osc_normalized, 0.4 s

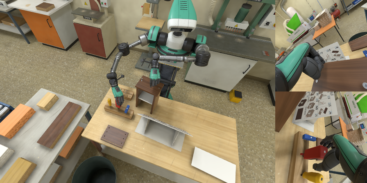R 630 -317 208, 22 -11 -97, 49 87 1, 72, tips 15 3 124, 21 90 125, 4 90 126, -12 91 122, -27 92 108. L 520 -74 376, 29 7 -95, -92 -24 -30, 0, tips 21 -44 80, 18 -45 123, 6 -44 75, -10 -40 66, -22 -39 60. Base. Camera 1208 30 1209, -58 -18 -80, -33 94 3

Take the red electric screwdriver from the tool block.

[-0.074, 0.001, 0.098, -0.050, -0.149, 0.405, -0.25, 0.000, 0.030, 0.000, 0.000, -0.021, 0.000, 0.000, -0.015, -0.006, -0.006, -0.026, -0.001, 0.000, -0.019, 0.002, 0.000, 0.000, 0.000, 0.000, 0.000, 0.000, 1.00, 0.000, 0.000, 0.000, 0.000, 0.000, 0.000, 0.000, 0.000, 0.000, 0.000, 0.000, 0.000, 0.000, 0.000, 0.000, 0.000, 0.000, 0.000]
